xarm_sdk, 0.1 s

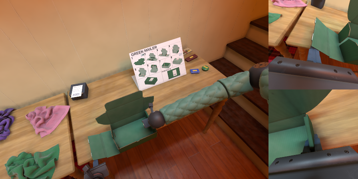R 670 -113 810, 48 0 -88, -1 -100 -1, 9. L 585 257 818, 87 -1 -50, -1 -100 0, 0. Base. Camera 239 74 1659, 64 -18 -75, -39 -92 -11
right.set_servo_cartesian([669.8, -113.3, 809.6, -179.6, -28.5, -0.8])
right.set_gripper_position(70)
left.set_servo_cartesian([584.6, 257.4, 818.1, 179.9, -60.0, -0.3])
left.set_gripper_position(0)
base.move(0.0, 0.0, 0.0)

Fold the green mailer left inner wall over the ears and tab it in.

right.set_servo_cartesian([670.0, -112.9, 803.6, -179.9, -29.8, -0.2])
right.set_gripper_position(0)
left.set_servo_cartesian([585.6, 240.5, 860.7, 180.0, -60.0, -0.2])
